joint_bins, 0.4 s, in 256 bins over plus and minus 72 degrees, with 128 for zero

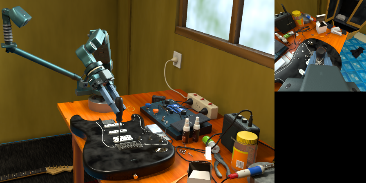R joints 25 40 55 40 61 -64, 456 -98 904, 63 34 -70, 47 -88 -1, 23. Camera 1474 -485 1359, -86 38 -34, 40 92 3

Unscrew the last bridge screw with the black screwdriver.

120 111 155 121 102 147 0
